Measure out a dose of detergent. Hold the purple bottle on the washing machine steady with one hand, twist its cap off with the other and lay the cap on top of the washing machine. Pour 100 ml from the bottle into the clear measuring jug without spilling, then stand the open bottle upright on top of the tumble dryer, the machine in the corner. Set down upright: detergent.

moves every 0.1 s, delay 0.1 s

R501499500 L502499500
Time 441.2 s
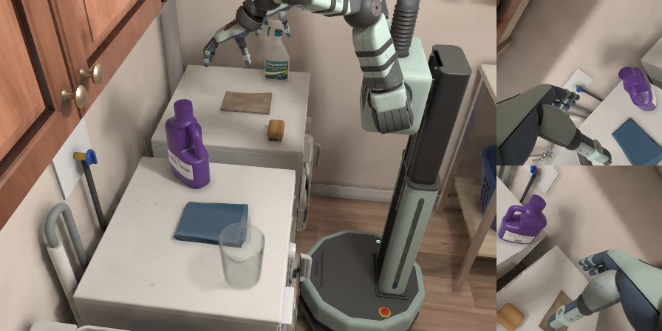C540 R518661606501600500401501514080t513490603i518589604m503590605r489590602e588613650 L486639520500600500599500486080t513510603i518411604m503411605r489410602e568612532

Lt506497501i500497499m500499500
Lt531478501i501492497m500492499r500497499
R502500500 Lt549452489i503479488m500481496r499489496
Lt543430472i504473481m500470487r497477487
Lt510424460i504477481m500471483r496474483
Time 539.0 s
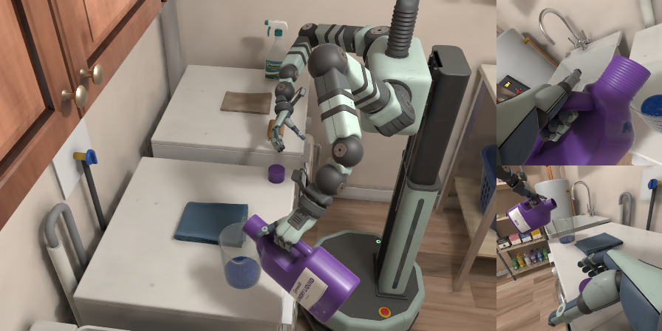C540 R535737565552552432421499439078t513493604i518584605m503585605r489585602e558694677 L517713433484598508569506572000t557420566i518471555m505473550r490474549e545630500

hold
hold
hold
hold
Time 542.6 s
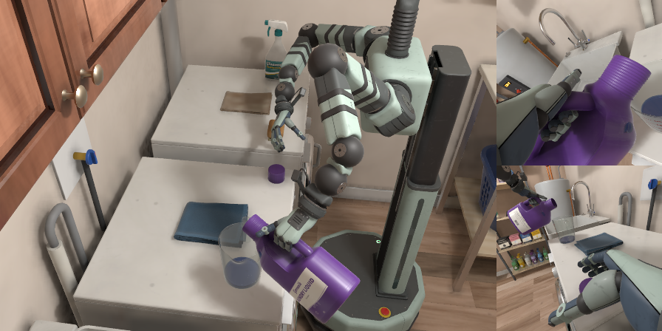C540 R535737565552552432421499439078t513493604i518584605m503585605r489585602e558694676 L517713433484598508569506572000t557420566i518471555m505473550r490474549e545630500

hold
hold
hold
hold
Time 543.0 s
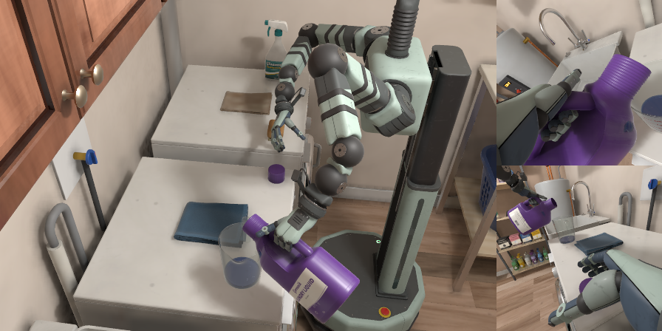C540 R535737565552552432421499439078t513493604i518584605m503585605r489585602e558694676 L517713433484598508569506572000t557420566i518471555m505473550r490474549e545630500

hold
hold
hold
hold
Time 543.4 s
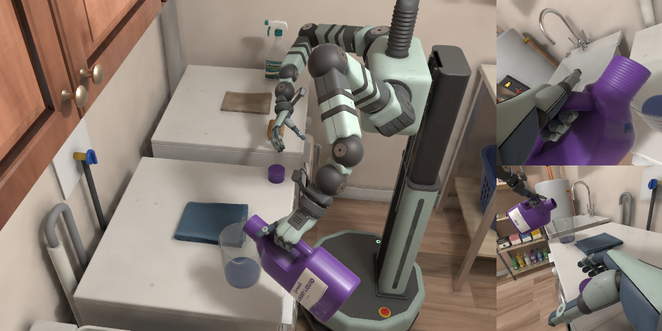C540 R535737565552552432421499439078t513493604i518584605m503585605r489585602e558694676 L517713433484598508569506572000t557420566i518471555m505473550r490474549e545630500

hold
hold
hold
hold
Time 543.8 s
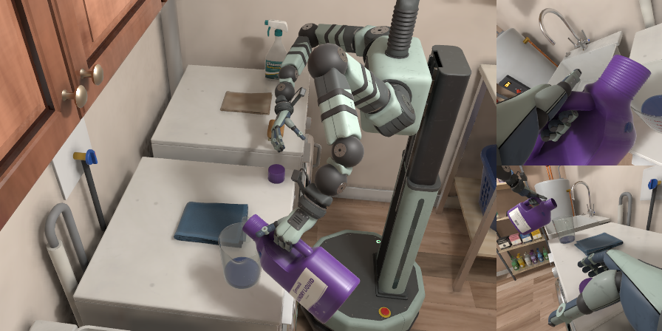C540 R535737565552552432421499439078t513493604i518584605m503585605r489585602e558694676 L517713433484598508569506572000t557420566i518471555m505473550r490474549e545630500

hold
hold
hold
hold
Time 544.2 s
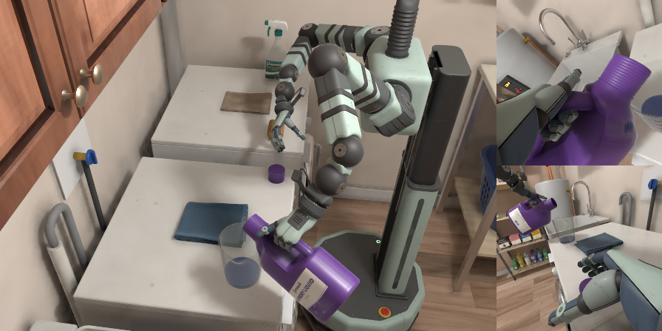C540 R535737565552552432421499439078t513493604i518584605m503585605r489585602e558694676 L517713433484598508569506572000t557420566i518471555m505473550r490474549e545630500

hold
hold
hold
hold
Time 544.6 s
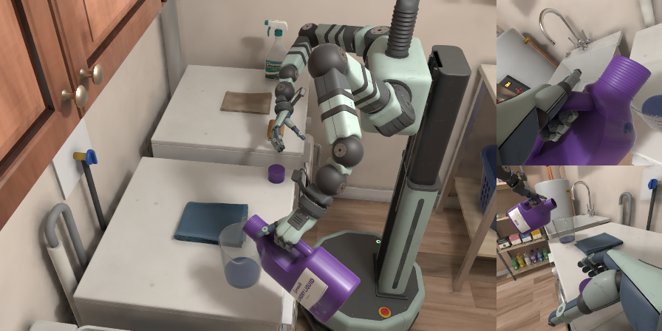C540 R535737565552552432421499439078t513493604i518584605m503585605r489585602e558694676 L517713433484598508569506572000t557420566i518471555m505473550r490474549e545630500

hold
hold
hold
hold
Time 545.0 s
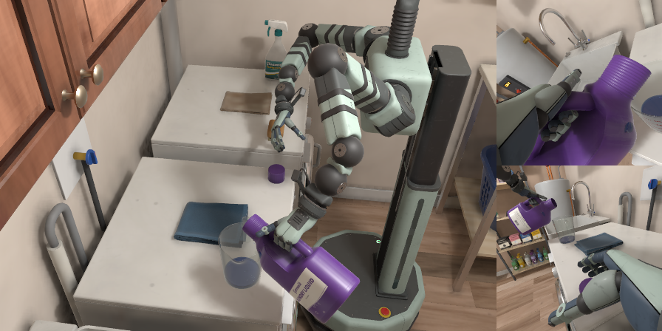C540 R535737565552552432421499439078t513493604i518584605m503585605r489585602e558694676 L517713433484598508569506572000t557420566i518471555m505473550r490474549e545630500

hold
hold
hold
hold
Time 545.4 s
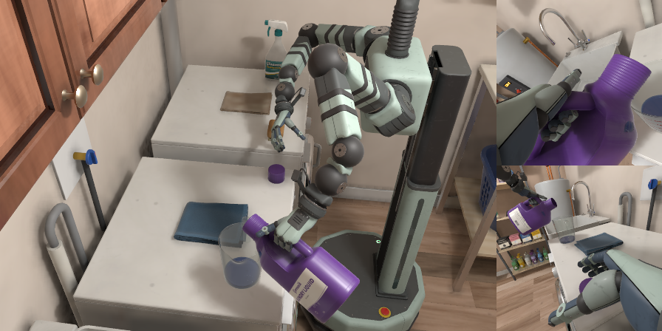C540 R535737565552552432421499439078t513493604i518584605m503585605r489585602e558694676 L517713433484598508569506572000t557420566i518471555m505473550r490474549e545630500

hold
hold
hold
hold
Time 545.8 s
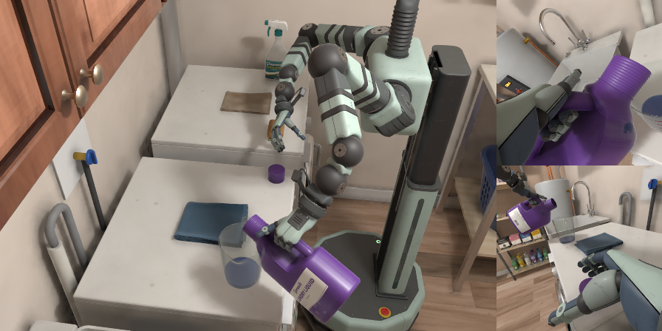C540 R535737565552552432421499439078t513493604i518584605m503585605r489585602e558694676 L517713433484598508569506572000t557420566i518471555m505473550r490474549e545630500

hold
hold
hold
hold
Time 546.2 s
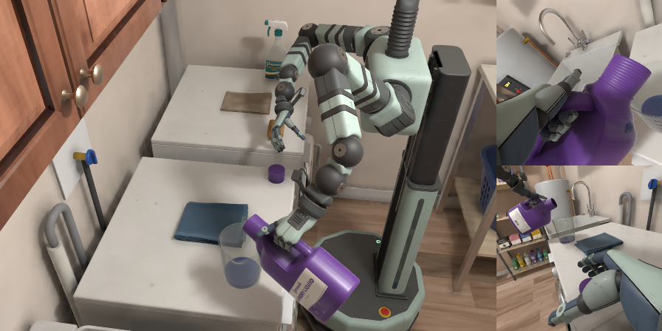C540 R535737565552552432421499439078t513493604i518584605m503585605r489585602e558694676 L517713433484598508569506572000t557420566i518471555m505473550r490474549e545630500

hold
hold
hold
hold
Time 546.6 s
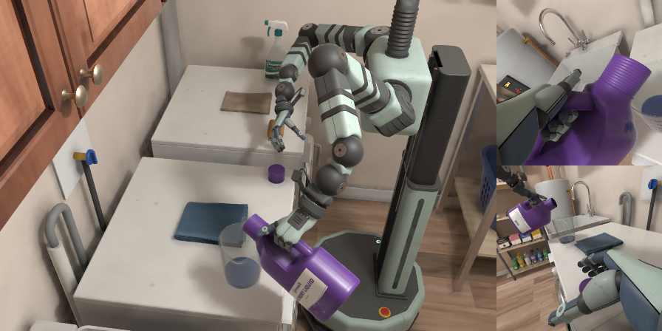C540 R535737565552552432421499439078t513493604i518584605m503585605r489585602e558694676 L517713433484598508569506572000t557420566i518471555m505473550r490474549e545630500

hold
hold
hold
hold
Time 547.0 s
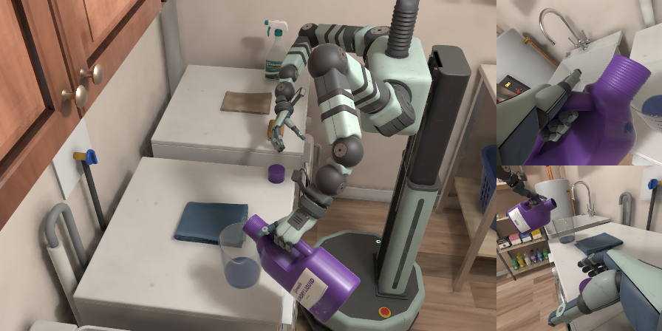C540 R535737565552552432421499439078t513493604i518584605m503585605r489585602e558694676 L517713433484598508569506572000t557420566i518471555m505473550r490474549e545630500

hold
hold
hold
hold
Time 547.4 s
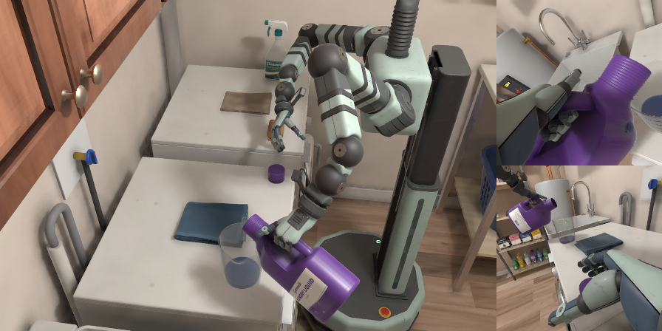C540 R535737565552552432421499439078t513493604i518584605m503585605r489585602e558694676 L517713433484598508569506572000t557420566i518471555m505473550r490474549e545630500

hold
hold
hold
Le496505500
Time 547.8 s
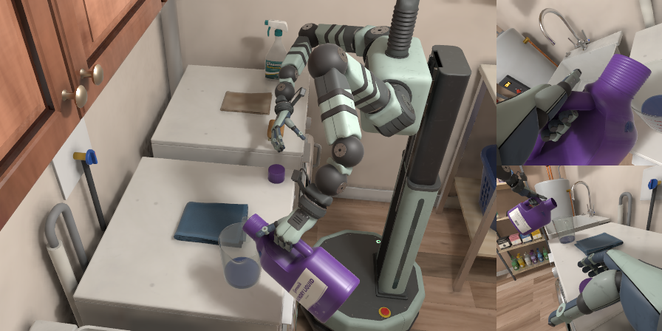C540 R535737565552552432421499439078t513493604i518584605m503585605r489585602e558694676 L517713433484598508569506572000t557420566i518471555m505473550r490474549e545630500

Le491509501
Le486515503
L503492501e481520504
L503490502e483519505
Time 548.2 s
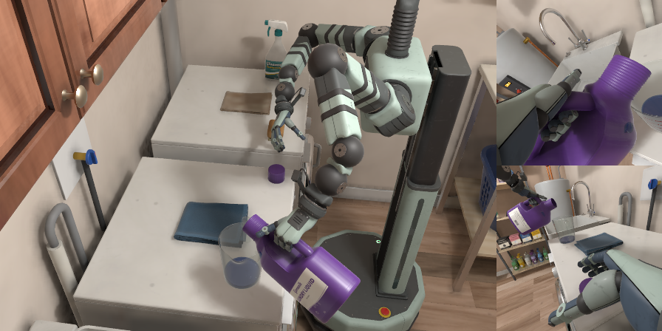C540 R535737565552552432421499439078t513493604i518584605m503585605r489585602e558694676 L517713433484598508569506572000t557420566i518471555m505473550r490474549e545630500

L503488501498500498500
L502483503499501500500
L503477503501501502500
L505472502502501503500
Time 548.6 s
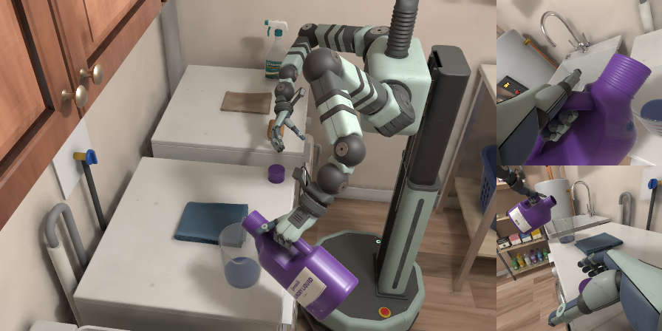C540 R534737565552551432421499439078t513493604i518584605m503585605r489585602e558694676 L516711433481598510570507571000t557420566i518471555m505473550r490474549e543633501

L505469503504501504500
R503498504500501500500 L502467505504501505500
R503495508500502500500 L499465507504501506500
R505490515501504501500 L494465513504502505500
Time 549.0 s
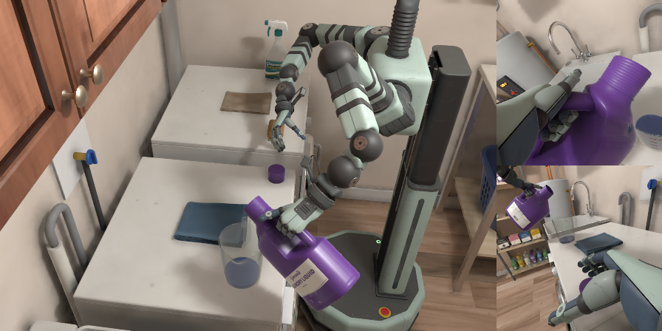C540 R535737566551552431420499440078t513493604i518584605m503585605r489585602e559694677 L517700434470594519570508571000t557420566i518471555m504473550r490474549e550627497

R507485522502506501500 L490465517504502504500
R510481529503508502500 L487465522504503504500
R511479533504509502500 L486466524503502504500e504493510
R511478535504510502500 L486467523503502503500e503494511
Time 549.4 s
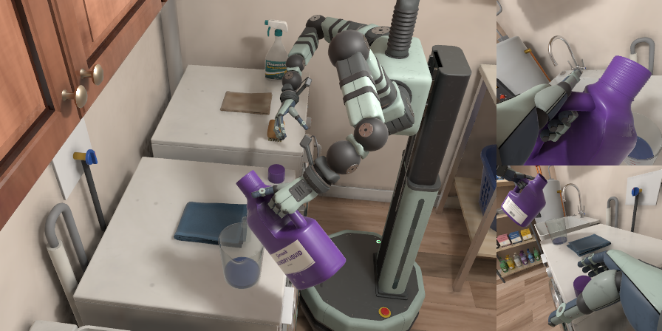C540 R537731575543555429415499448078t513493604i518584605m503585605r489585602e565689684 L511688441461587529571508570000t557420566i518471554m504473550r490474548e556621499

R510479537504510502500 L485467523503502503500e504494511
R509481539503509501500 L485468524503502504500
R507483541503509501500 L485469527503503504500e512490511
R505487543503509501500 L486473532504504503500e513490511
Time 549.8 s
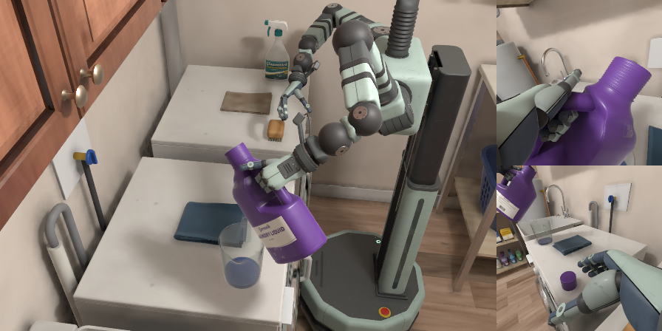C540 R540723590532560427408500460078t513493604i518584605m503585605r489585602e581682695 L503677451454580538572509568000t557420566i518471554m504473549r490474548e559618504

R504489544502508501500 L487476537504505503500e508492514
R502491545502508500500 L487480542504505503500e502495518
R501492546502508500500 L487484545503506503500e500497519
R501492546502508500500 L488486546504506503500e499498520
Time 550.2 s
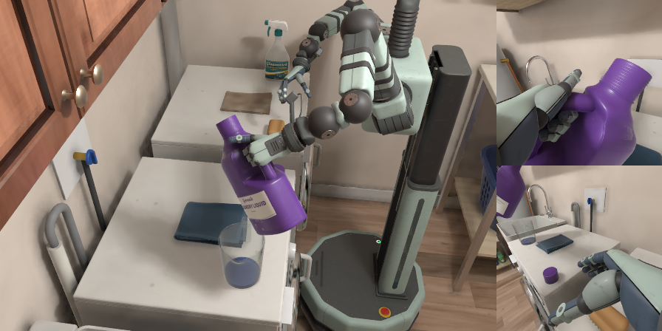C540 R540719608522563425404501472078t513493604i518584605m503585605r489585602e601679700 L496670467451572549577509563000t556420566i518471554m504473549r490474547e563614510

R502492545502508501500 L489486546504506503500e499499519
R503492545502508501500 L490487546504506502500e499500520
R503492545502508500500 L491489548503507502500e499501521
R502491545502508500500 L493492549503506502500e498502522
